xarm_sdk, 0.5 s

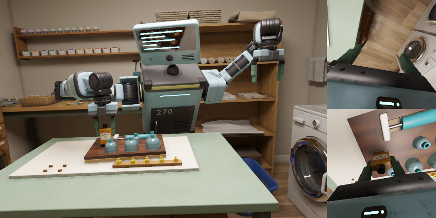R 447 -358 96, 0 0 -100, 9 100 0, 50. L 493 331 282, 0 0 -100, 0 100 0, 110. Base. Camera 1310 -259 344, -97 16 -19, 17 98 -4
right.set_servo_cartesian([447.5, -357.7, 96.2, 180.0, 0.0, 174.8])
right.set_gripper_position(383)
left.set_servo_cartesian([492.6, 331.5, 281.5, 180.0, 0.0, -179.9])
left.set_gripper_position(850)
base.move(0.0, 0.0, 0.0)

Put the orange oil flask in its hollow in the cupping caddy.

right.set_servo_cartesian([448.4, -357.1, 91.5, 179.9, -0.2, 174.7])
right.set_gripper_position(337)
base.move(-0.1, -0.1, 0.0)
